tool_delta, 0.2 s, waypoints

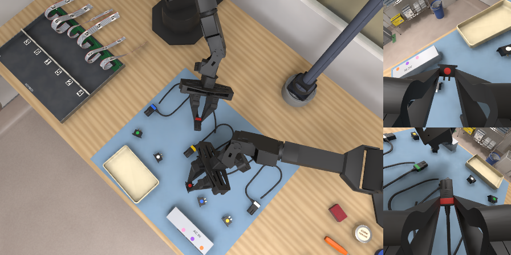R 23 876 274, -24 71 -66, -96 -29 4, 19. L 8 887 80, -53 73 -44, -31 32 90, 22. Camera 1817, 0 96 27, 100 0 0

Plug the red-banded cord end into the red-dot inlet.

R510506496498507486490 L501497490503507513490
